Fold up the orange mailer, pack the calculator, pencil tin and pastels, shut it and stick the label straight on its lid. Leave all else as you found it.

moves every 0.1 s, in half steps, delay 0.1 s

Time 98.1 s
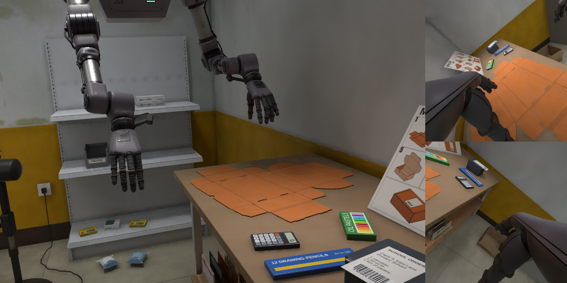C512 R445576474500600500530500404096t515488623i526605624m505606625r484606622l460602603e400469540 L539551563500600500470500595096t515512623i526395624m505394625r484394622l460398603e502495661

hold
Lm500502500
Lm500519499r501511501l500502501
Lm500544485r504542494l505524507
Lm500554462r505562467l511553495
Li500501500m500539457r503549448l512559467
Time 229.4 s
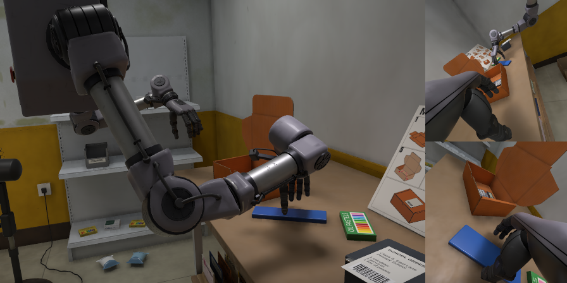C512 R545593459500600500528500596070t515504625i524590625m505590625r485590622l463588609e481562387 L472563562513598488430518569073t515497625i524410626m505409626r485409622l463411609e379547572

R500528500
R500520500
R500512500
hold
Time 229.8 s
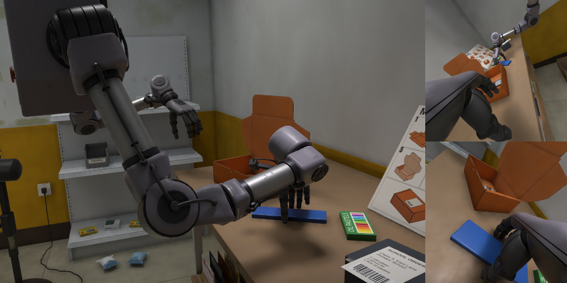C512 R545597459500600500528500596070t515504625i524590625m505590625r485590622l463588609e479563388 L472563562513598488430518569073t515497625i524410626m505409626r485409622l463411609e379547572

hold
R500500500t500502500i500497500m500498500r500499500l500499500
Rt500505500i499494500m500495500r500496500l501496500
Ri499494500l501496500
Rt500504500i499494500m500495500r500496500l500500499
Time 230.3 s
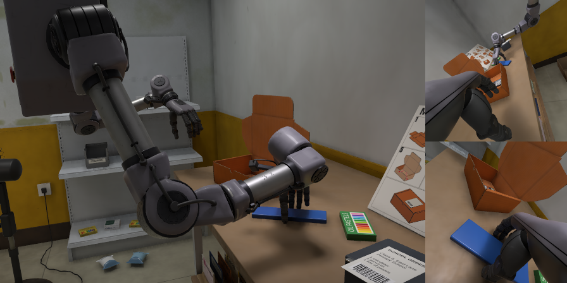C512 R545597460500600500528500596062t515508625i524584625m505586625r486587622l465581611e479563388 L472563562513598488430518569073t515497625i524410626m505409626r485409622l463411609e379547572

Rt500504500i499495500m500495500r500495500l499502498
Rt500504500i499495500m500495500r500495500
Rt500504500i500495500m500495500r500495500
Rt500504500i500495500m500495500r500495500l500498499
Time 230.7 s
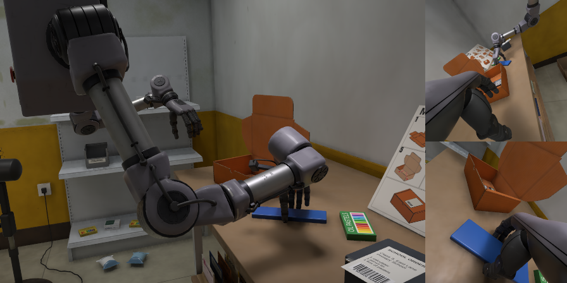C512 R545597460500600500528500596053t515511625i523579625m505580625r486581622l464583609e479563388 L472563562513598488430518569073t515497625i524410626m505409626r485409622l463411609e379547572

Rt500499500i500501500m500495500r500495500l501495500
Rt500504500i500498500m500499500r501494500l501494500
Rt501515498i500493499m500498499r500496500l501494500
Rt501526496i499488499m500496499r500497499
Rt501528495i499488498m500494499r500496499
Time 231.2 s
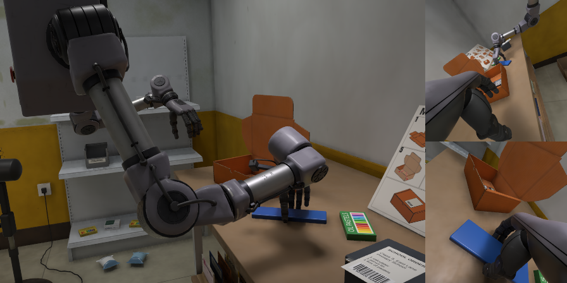C512 R545597460500600500528500596051t515512624i523577625m505578625r487577622l466575609e479563388 L472563562513598488430518569073t515497625i524410626m505409626r485409622l463411609e379547572

Rt501528495i499485498m500492499l500499500
Rr500496499l501497500
Rm500492498
hold
R500494500
R500460500
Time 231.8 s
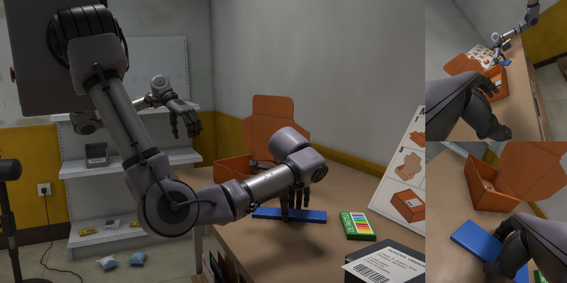C512 R544597460500600500528500596049t515513624i523577626m505577625r487577622l467572609e479563388 L472563562513598488430518569073t515497625i524410626m505409626r485409622l463411609e379547572

R502422499
R504402499
R503402503500502500500
R512416521500508500500
